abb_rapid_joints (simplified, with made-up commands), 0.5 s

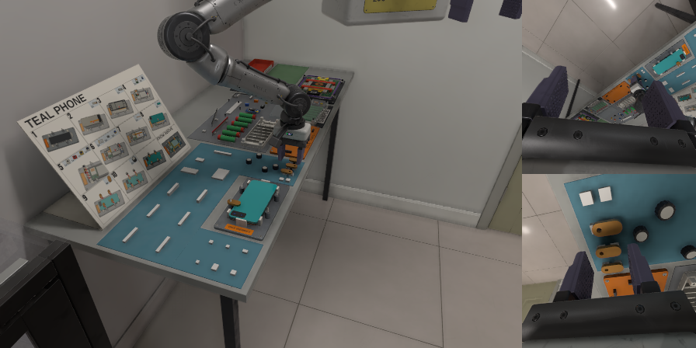R joints 41 66 -119 132 15 -61 -52, 133 -294 850, 0 0 -100, -56 -83 0, 45. L joints 99 8 -82 96 100 -99 90, 444 -66 1290, 0 0 -100, 0 -100 0, 94. Torso joints 491. Base. Camera 1007 -599 1413, -80 20 -56, 24 97 0
T_ROB_R: MoveAbsJ [40.7,66.3,-118.9,132.1,15.5,-61.3,-51.8], v10, fine, tool0;
T_ROB_R: g_MoveTo 44.9;
T_ROB_L: MoveAbsJ [98.6,7.9,-81.5,96.0,99.6,-98.6,89.5], v10, fine, tool0;
T_ROB_L: g_MoveTo 94.0;
Set_torso [490.6];
Set_base [0.0,0.0,0.0];

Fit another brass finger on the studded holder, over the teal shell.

T_ROB_R: MoveAbsJ [38.8,64.0,-118.8,129.6,14.2,-60.7,-50.4], v40, fine, tool0;
